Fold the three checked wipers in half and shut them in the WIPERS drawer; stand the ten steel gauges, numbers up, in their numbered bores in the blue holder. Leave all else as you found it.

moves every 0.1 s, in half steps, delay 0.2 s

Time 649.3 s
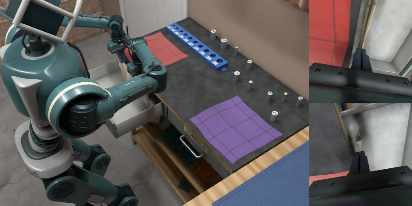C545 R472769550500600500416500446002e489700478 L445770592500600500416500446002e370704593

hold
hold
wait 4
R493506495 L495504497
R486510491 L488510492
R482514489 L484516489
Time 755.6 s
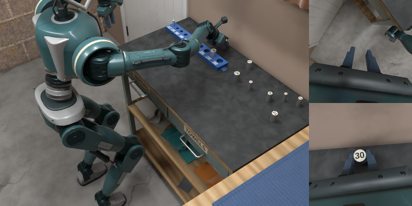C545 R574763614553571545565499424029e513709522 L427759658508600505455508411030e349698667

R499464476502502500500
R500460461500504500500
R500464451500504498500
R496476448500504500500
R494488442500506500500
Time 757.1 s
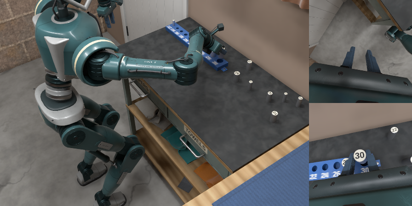C545 R566754582559570540557500418029e516703488 L427759658508600505455508411030e348698667

R500512500
hold
R498502500
hold
hold
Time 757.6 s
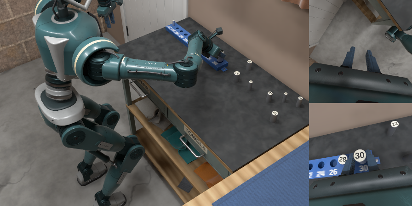C545 R565757582558571540557500418029e516704488 L427759658508600505455508411030e349698667

hold
R502500500
R504500501
R502500502
R500502502
hold
R500502500
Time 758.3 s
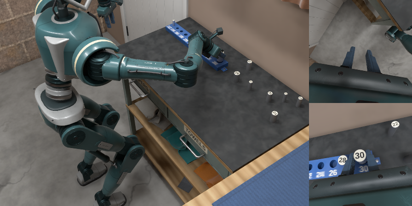C545 R566758582558571540557500418029e516704489 L427759658508600505455508411030e349698667

hold
R500502498
R500502498
R500502500
R498502500
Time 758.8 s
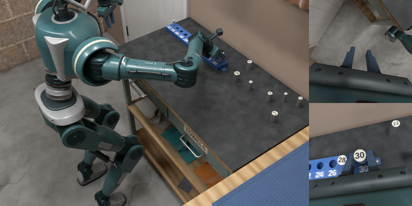C545 R566759582558571540557500418029e516705489 L427759658508600505455508411030e349698667

R498502500
R500502500
R500504500
R500504500
R500504500
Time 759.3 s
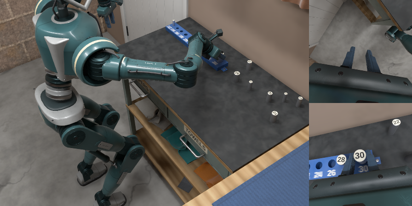C545 R566760582558571540557500418029e516705489 L427759658508600505455508411030e349698667

R500504500
R498506500
R500506500
R500504500
R500504500
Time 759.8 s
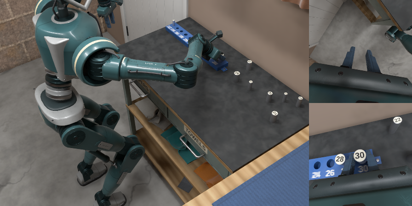C545 R566762582558571540557500418029e516706489 L427759658508600505455508411030e349698667

R498504500
hold
R498502500
R500504500
R500506500
R500500500
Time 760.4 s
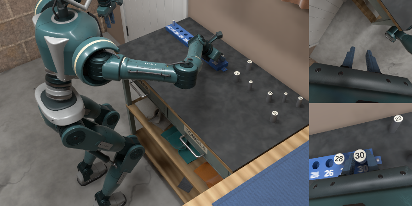C545 R566762582559570540557500418029e516706489 L427759658508600505455508411030e349698667

hold
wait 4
R500500500500500500510
R500500500500500500506
hold
hold
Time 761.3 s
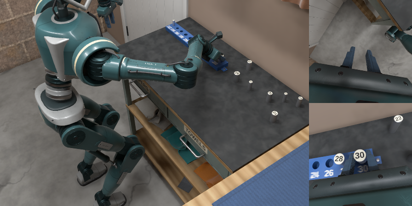C545 R566762582558571540557500418036e516706489 L427759658508600505455508411030e349698667

R498498498
R495492497
R493484493
R488476490
R484472489
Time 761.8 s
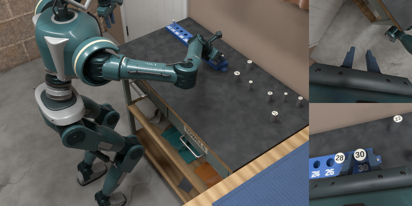C545 R565761581558570540557500418035e516706488 L427759658508600505455508411030e349698667

R484470489
R488474490
R493484493
hold
hold
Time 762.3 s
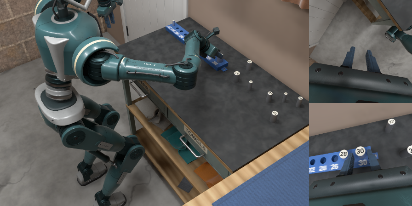C545 R561754579559570540557500418035e516703484 L427759658508600505455508411030e349698667

R526496489500504500505
R550490474500506500500
R563488467500508500500
R561490469500508500500
R558496474500508500500
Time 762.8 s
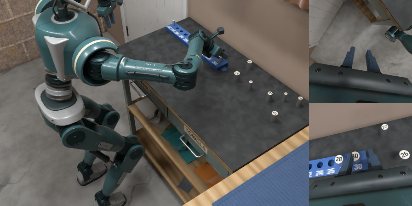C545 R570752574560571538554500416040e515702483 L427759658508600505455508411030e349698667

R558500476500508500500
R555506481500506500500
R552512483500506500500
R546516487500506500500
R541520490500506500500
